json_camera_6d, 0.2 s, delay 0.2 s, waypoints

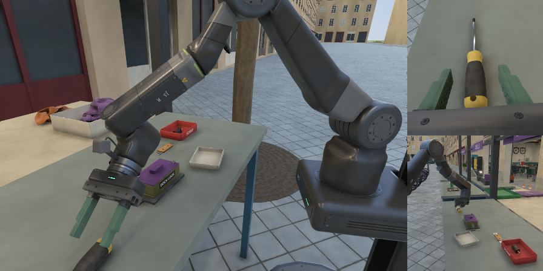R -208 187 444, -27 82 -50, -95 -13 30, 58. Base. Camera 404, 0 -93 -38
{"arm": {"position": [-0.208, 0.187, 0.444], "rotation": [-0.183, -0.553, -0.813, -0.945, -0.127, 0.300], "gripper": 0.058}, "base": [0.000, 0.000, 0.000]}

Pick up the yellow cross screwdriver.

{"arm": {"position": [-0.206, 0.230, 0.460], "rotation": [-0.201, -0.554, -0.808, -0.935, -0.136, 0.326], "gripper": 0.058}, "base": [0.000, 0.000, -0.001]}
